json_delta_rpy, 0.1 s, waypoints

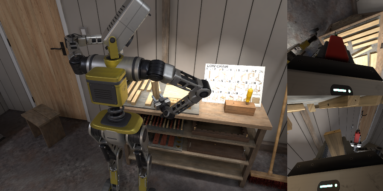R 344 -154 876, 80 60 11, -58 80 -13, 44. L 458 183 1044, -1 -2 -100, 83 -55 0, 42. Base. Camera -802 -415 1620, 81 25 -53, 27 -96 -4

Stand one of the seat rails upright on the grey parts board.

{"right": {"position": {"x": 20.5, "y": 4.7, "z": -61.5}, "rotation": {"roll": 2.0, "pitch": 9.3, "yaw": -4.8}, "grip": 0.32}, "left": {"position": {"x": -0.2, "y": 0.0, "z": 0.6}, "rotation": {"roll": 0.0, "pitch": 0.0, "yaw": -0.5}, "grip": 0.29}}
